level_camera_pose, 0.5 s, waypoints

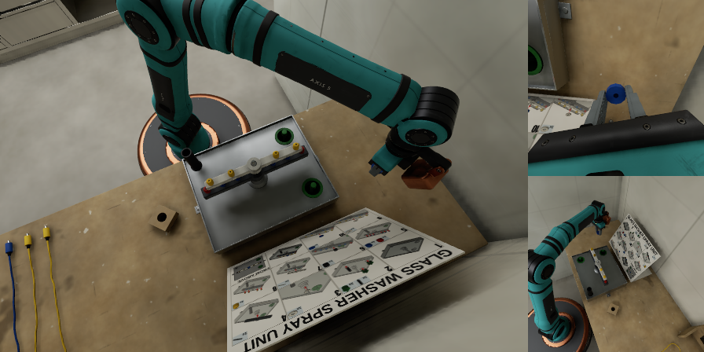R 268 615 256, 0 100 0, 74 -1 68, 32. Camera 712, -5 93 36, 100 6 0
R567654314500600500574499568032

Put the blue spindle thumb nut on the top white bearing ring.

R519634313500600500524500597022
